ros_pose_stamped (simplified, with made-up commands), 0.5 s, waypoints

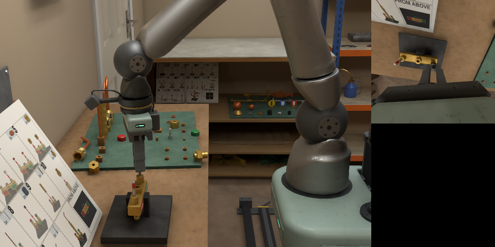R 444 137 115, 0 0 -100, 27 -96 0, 13. Base. Camera 291 1065 549, 5 -94 -35, -100 -5 -2
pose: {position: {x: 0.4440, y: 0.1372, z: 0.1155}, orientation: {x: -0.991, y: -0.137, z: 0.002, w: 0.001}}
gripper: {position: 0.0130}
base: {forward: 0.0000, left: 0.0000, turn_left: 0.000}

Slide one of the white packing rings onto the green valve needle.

pose: {position: {x: 0.4435, y: 0.1367, z: 0.1037}, orientation: {x: -0.991, y: -0.137, z: 0.002, w: 0.001}}
gripper: {position: 0.0003}
